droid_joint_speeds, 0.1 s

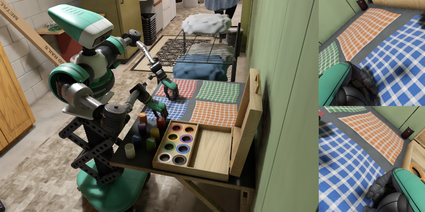R joints 86 26 -103 123 -148 81 -81, 394 44 15, 0 7 -100, 99 14 1, 12, tips 15 34 124, 21 61 125, 4 63 125, -13 61 122, -27 63 110. L joints 68 89 -86 135 42 -43 54, 404 246 14, -1 -7 -100, -98 22 -1, 5, tips 15 -40 122, 21 -57 124, 4 -63 124, -12 -59 122, -28 -61 110. Torso joints 218. Base. Camera 777 -1036 837, -28 79 -55, 96 28 -8

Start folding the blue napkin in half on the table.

[0.00, 0.00, 0.00, 0.01, 0.00, 0.01, 0.00, 0.91, 0.007, 0.041, -0.010, 0.000, -0.012, -0.005, 0.000, 0.000, 0.000, 0.000, -0.022, 0.000, 0.000, -0.013, 0.000, 0.00, 0.01, 0.00, 0.01, -0.01, 0.00, 0.01, 1.00, 0.000, -0.019, -0.007, 0.000, 0.014, -0.003, 0.000, 0.000, 0.000, 0.000, 0.000, 0.000, 0.000, 0.000, 0.000, 0.000, 0.000, 0.000, 0.00]
